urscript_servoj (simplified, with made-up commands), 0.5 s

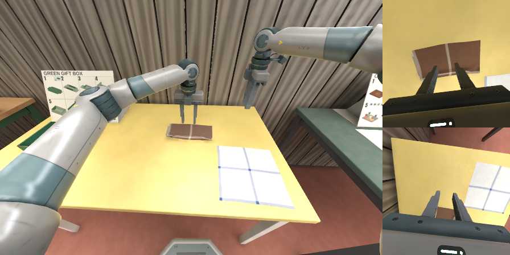R joints 117 36 -112 81 -68 88 -44, 682 -272 181, 0 0 -100, -100 8 0, 38. L joints 89 12 -80 77 86 -100 59, 674 11 82, 0 1 -100, -9 -100 -1, 51. Torso joints 555. Base. Head 0 41. Camera 140 -1 508, 75 0 -66, 0 -100 0
right: servoj([2.0357, 0.6310, -1.9545, 1.4220, -1.1949, 1.5325, -0.7766])
right: rq_move(179)
left: servoj([1.5531, 0.2062, -1.3886, 1.3371, 1.5051, -1.7429, 1.0364])
left: rq_move(154)
set_torso([0.555])
set_base([0.000, 0.000, 0.0000])
set_head([-0.0021, 0.7218])

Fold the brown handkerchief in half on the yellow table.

right: servoj([2.0348, 0.6313, -1.9549, 1.4232, -1.1956, 1.5312, -0.7761])
left: servoj([1.5076, 0.2096, -1.4069, 1.3392, 1.4735, -1.7001, 1.0467])
left: rq_move(168)
set_torso([0.556])
set_base([0.000, 0.000, 0.0001])
set_head([-0.0048, 0.7219])
